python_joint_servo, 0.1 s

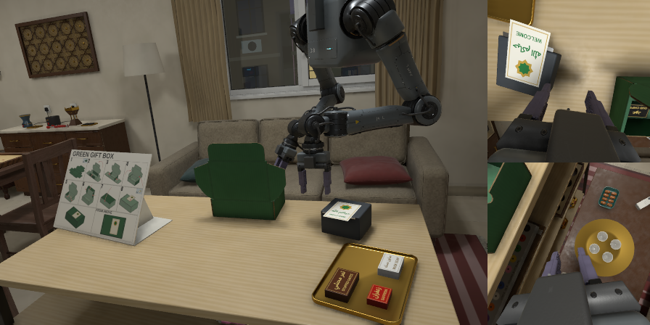R joints -31 10 -41 111 46 -44 -4, 267 -102 52, 51 -1 -86, -2 -100 0, 36. L joints -28 12 -4 124 5 -93 50, 277 286 113, 5 13 -99, 71 -71 -6, 69. Torso joints 587. Base. Camera 745 1258 545, -23 -93 -29, -96 27 -10
right.servo_j([-0.534, 0.177, -0.716, 1.930, 0.804, -0.773, -0.075])
right.gripper.move(0.036)
left.servo_j([-0.497, 0.204, -0.077, 2.164, 0.083, -1.621, 0.867])
left.gripper.move(0.069)
torso.move(0.587)
base.move(0.000, 0.000, 0.000)

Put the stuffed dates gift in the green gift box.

right.servo_j([-0.534, 0.176, -0.716, 1.930, 0.805, -0.773, -0.076])
left.servo_j([-0.457, 0.143, 0.104, 2.108, 0.064, -1.625, 0.687])
